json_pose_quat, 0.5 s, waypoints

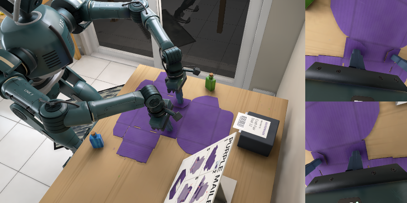R 619 -85 21, 22 16 -96, 0 -99 -16, 0. L 615 64 21, 21 -17 -96, 0 -98 18, 0. Base. Camera 854 -636 852, -31 59 -74, 92 38 -9
{"right": {"position": [0.619, -0.085, 0.021], "rotation": [0.080, -0.991, 0.009, -0.109], "gripper": 0.000}, "left": {"position": [0.615, 0.064, 0.021], "rotation": [0.088, 0.991, 0.009, 0.104], "gripper": 0.000}, "base": [0.000, 0.000, 0.000]}

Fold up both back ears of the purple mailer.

{"right": {"position": [0.570, -0.103, 0.063], "rotation": [0.068, -0.993, 0.009, -0.098]}, "left": {"position": [0.566, 0.083, 0.064], "rotation": [0.073, 0.993, 0.008, 0.093]}}
